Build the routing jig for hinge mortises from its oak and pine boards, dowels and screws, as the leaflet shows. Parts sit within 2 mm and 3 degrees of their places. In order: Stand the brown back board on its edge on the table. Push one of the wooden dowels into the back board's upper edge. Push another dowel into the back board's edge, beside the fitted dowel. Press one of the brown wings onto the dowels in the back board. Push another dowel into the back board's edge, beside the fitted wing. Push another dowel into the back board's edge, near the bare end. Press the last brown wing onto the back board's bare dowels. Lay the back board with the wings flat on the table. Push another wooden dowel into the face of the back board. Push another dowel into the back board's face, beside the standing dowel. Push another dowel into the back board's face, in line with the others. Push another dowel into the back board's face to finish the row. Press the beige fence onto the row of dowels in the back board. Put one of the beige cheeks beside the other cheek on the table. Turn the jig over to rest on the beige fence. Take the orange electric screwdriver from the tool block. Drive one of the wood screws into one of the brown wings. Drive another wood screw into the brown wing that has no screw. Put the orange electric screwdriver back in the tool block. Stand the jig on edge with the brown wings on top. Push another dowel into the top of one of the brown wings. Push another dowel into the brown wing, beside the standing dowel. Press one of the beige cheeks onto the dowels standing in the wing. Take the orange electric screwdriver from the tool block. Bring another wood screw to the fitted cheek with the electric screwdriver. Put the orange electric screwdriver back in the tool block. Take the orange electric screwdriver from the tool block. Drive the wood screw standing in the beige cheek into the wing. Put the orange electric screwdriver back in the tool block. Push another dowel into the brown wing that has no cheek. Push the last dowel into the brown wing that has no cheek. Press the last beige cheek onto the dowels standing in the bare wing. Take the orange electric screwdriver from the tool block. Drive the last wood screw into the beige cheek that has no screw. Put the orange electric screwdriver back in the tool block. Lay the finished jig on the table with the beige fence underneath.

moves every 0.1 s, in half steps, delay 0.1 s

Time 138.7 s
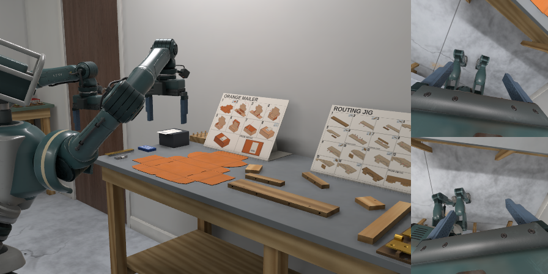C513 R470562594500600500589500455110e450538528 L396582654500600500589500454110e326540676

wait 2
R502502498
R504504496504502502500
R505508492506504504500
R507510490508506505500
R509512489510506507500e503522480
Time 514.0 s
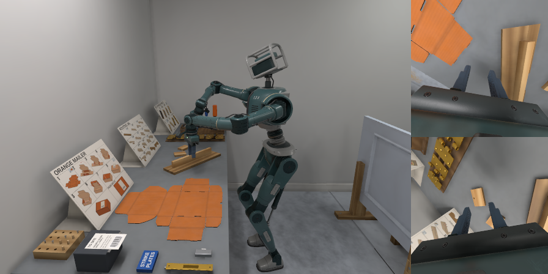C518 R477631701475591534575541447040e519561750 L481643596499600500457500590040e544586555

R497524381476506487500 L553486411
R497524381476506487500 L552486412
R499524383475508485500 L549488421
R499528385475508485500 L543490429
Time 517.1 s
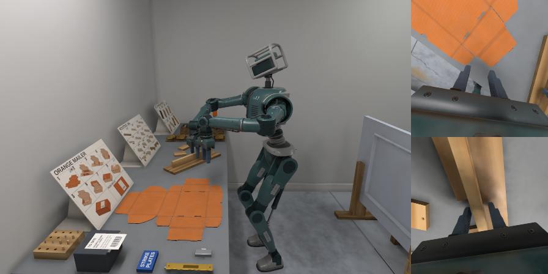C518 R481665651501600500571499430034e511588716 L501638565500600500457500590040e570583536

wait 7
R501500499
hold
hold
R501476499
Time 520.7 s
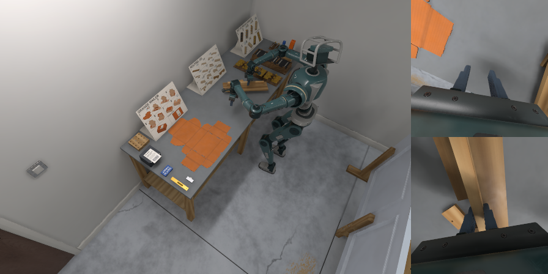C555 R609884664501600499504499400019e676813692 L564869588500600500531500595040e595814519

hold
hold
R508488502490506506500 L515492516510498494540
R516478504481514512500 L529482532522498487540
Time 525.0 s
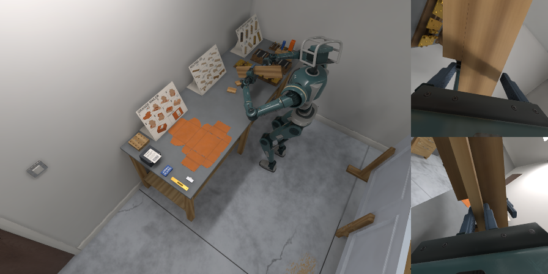C555 R631837654446500416464409523019e735838713 L620837658554500584464409523099e597842537

L500500500500500500460
L500498500500500500460
L500500500500500500460
L500500498500500500490
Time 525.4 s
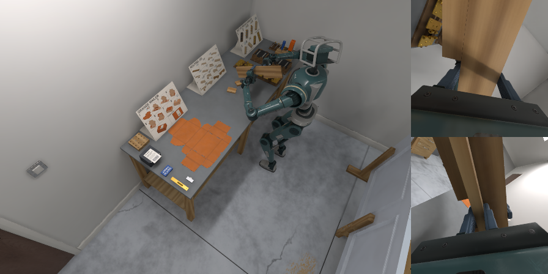C555 R632837654446500416464410523019e735838713 L620837658553500585464409523076e597842537

R500496500 L500500500500500500490
L500500500500500500490
hold
hold
L500500498
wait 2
R500498500500500502522
hold
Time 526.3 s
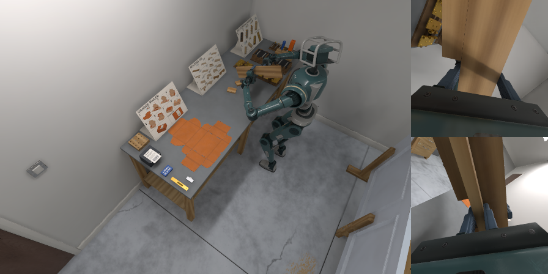C555 R631837654446501416464410522019e735838713 L620837658553500585464409523076e597842537

hold
hold
hold
hold
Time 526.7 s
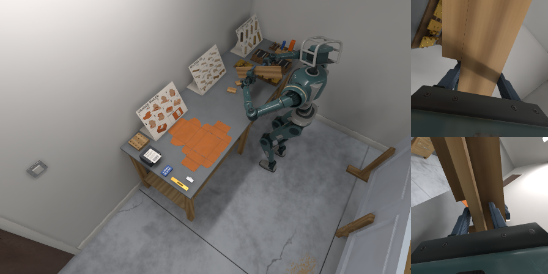C555 R631837654446500416465409523041e735838713 L620838658553501585465409523076e597842537

R503500503
R517500523
R532500547
R542502564505500497500
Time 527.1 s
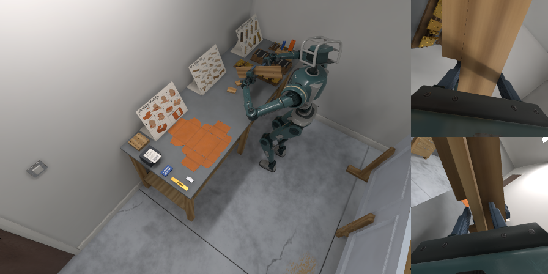C555 R633837656446500416464409523041e736838713 L620838658553501585465409523076e597842537

R547502569512498495525 L500498500498500500500
R557500580518494492500 L493504494489500503500
R565500586526492488500 L482510489480500507500
R571498589530492487500 L469518482468500513500
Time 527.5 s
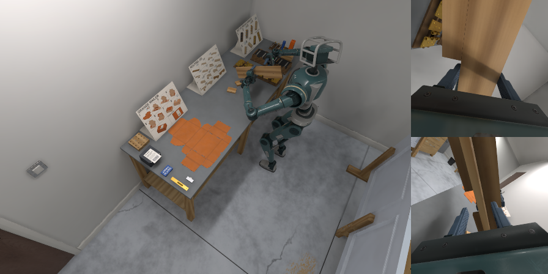C555 R641837668447506415462409517050e746832714 L620838658553502584465409524076e596840536

R571496587532490485500 L461526476457498514500
R573494590532490485500 L454528470453496517500
R575494590532490485500 L452528468450496519500
R575494588532490487500e518466500 L450528467450494521500e489422510
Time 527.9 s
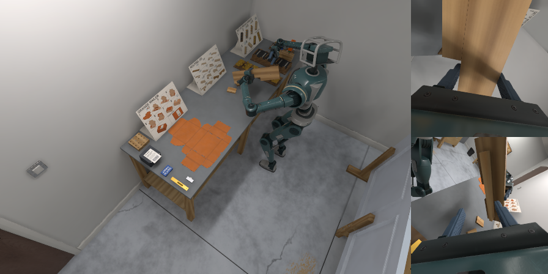C555 R657836689455532417452413492066e754822715 L612844653550534580475418551076e592825534

R573494588530490487500e508470502 L450528467450494521500
R575494590530490485500 L451526465450492521500
R574494592530488485500 L449526465450492521500
R575494590532488485500 L449526463452490521500
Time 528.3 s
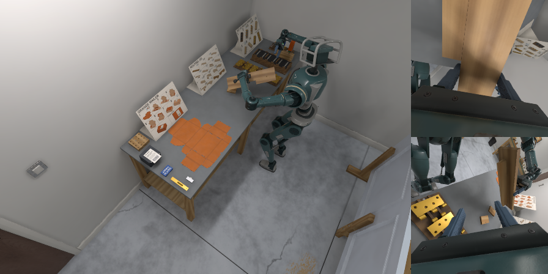C555 R671835706463551422446420473066e757816715 L602850646541564565482436575076e590810537

R571494587530488485500 L451524465454490522500
R561494572524490487500 L460518470460492519500
R548494557519492490500e490480506 L469512476470494515500
R538496548518492492500e495464503 L474510479474496512500e502490511
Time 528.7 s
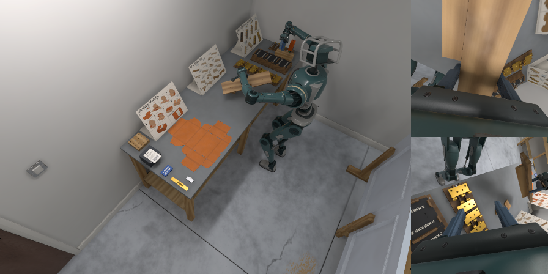C555 R687834726476571434442435451066e756813715 L591856638522590537484466593076e589801543

R536496548516494492500e498450500 L474508481477494511500e503478523
R540496549516494492500e499444498 L474508481477494511500
R542494549516494492500e497446497 L476506482476494513500
R543494550517492490500e490450498 L476506480476496513500
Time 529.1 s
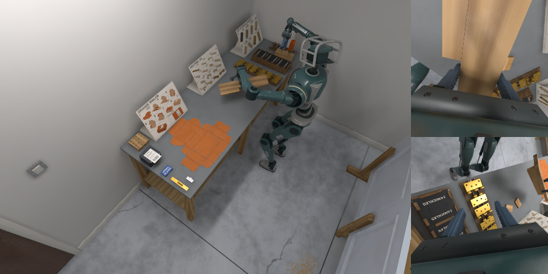C555 R695833737483579442441444442066e755804715 L585859634512597521482481597076e590797548

R549494559519492488500e487448495 L474506481476494513500
R562494575524490487500e478448497 L476506482478494513500
R573490590529488484500e470452495 L481504485481496510500
R578488593529488482500e464468497 L492500492491498504500
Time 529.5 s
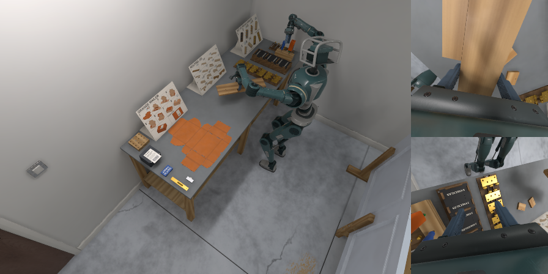C555 R705832750492588453441458431066e753793715 L579861630501600504479496598076e591794554

R578488595529488482500e452478503 L497496497
R576490595529488482500
R569500587529486482500
R560522574525488481500
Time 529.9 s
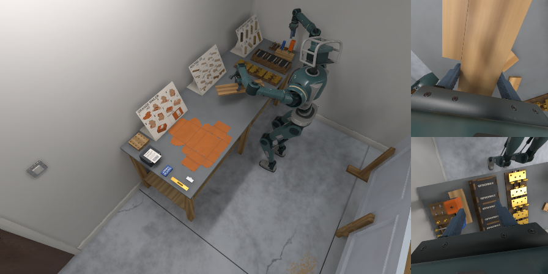C555 R721829770506596472444480420066e743788715 L578862629499600501479499598076e591794555

R544542554520490484500
R523554530515492489500e532526506
R509546513
R503524505504498499500
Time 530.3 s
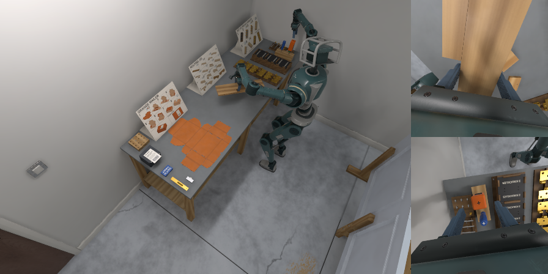C555 R731836781517598487449498414066e740792716 L578862629499600501479499598076e591794555

R498508500
hold
hold
hold
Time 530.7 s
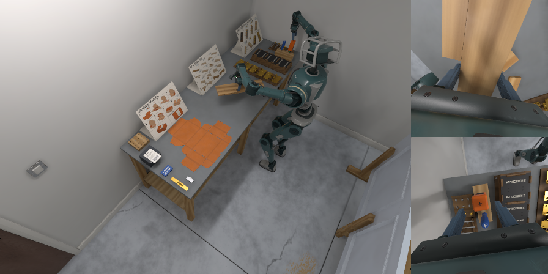C555 R731839782518598489450500413066e743793716 L578861629499600501479499598076e591794555

hold
L502494500
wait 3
R505520497500504500500
R505540495500506500500
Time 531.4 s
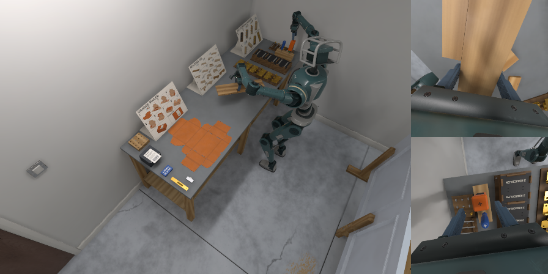C555 R731839782518598489450500414066e743793716 L578861629499600501479499598076e591794555

R505556495500506500500
R502556499500504500500
R502550499
R500540500
